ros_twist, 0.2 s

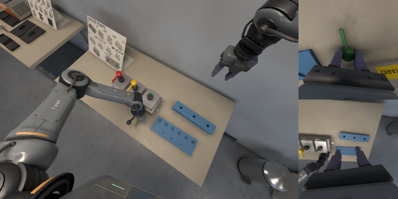R 570 -180 459, 1 0 -100, -2 -100 0, 46. L 370 143 17, 1 0 -100, 59 81 0, 36. Base. Head 19 69. Camera 213 18 868, 34 12 -93, 32 -95 0

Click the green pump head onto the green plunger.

right_twist: {linear: {x: 0.000, y: 0.000, z: 0.000}, angular: {x: 0.00, y: 0.00, z: 0.00}}
right_gripper: {position: 0.046}
left_twist: {linear: {x: 0.006, y: -0.003, z: 0.145}, angular: {x: 0.00, y: 0.00, z: 0.00}}
left_gripper: {position: 0.026}
cmd_vel: {linear: {x: 0.000, y: 0.000}, angular: {z: 0.00}}
head: {pan: 0.00, tilt: 0.00}
